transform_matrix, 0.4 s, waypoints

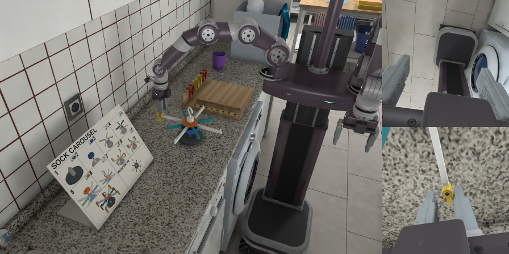R 239 -670 131, 1 0 -100, 100 -7 1, 25. L 384 155 280, 0 0 -100, 0 -100 0, 94. Base. Camera 1375 -45 971, -74 -31 -59, -39 92 0
right matrix: 0.073 0.997 0.008 0.239 0.997 -0.073 -0.001 -0.670 -0.001 0.008 -1.000 0.131; gripper: 0.025
left matrix: 1.000 0.000 -0.001 0.384 0.000 -1.000 0.002 0.155 -0.001 -0.002 -1.000 0.280; gripper: 0.094
base: 0.000 0.000 0.000

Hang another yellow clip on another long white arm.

right matrix: 0.634 0.773 0.012 0.159 0.773 -0.635 0.006 -0.670 0.012 0.006 -1.000 0.151
left matrix: 1.000 0.000 -0.001 0.383 0.000 -1.000 0.000 0.156 -0.001 0.000 -1.000 0.280
